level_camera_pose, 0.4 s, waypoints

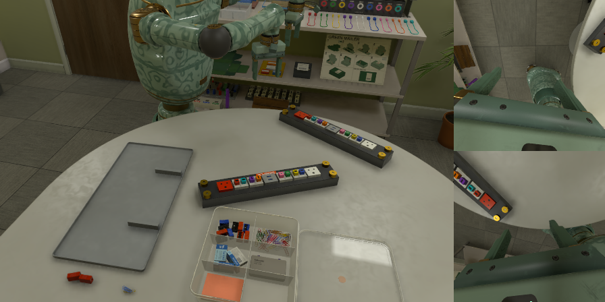R 152 561 1210, -1 100 -1, -96 -1 -29, 80. L 288 530 1506, 0 100 0, -47 0 -89, 110. Base. Camera 763, 1 61 80, 100 -1 0
R538640552499600499404499471080 L572632627500600500453500411110 B500500500

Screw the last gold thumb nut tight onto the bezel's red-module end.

done
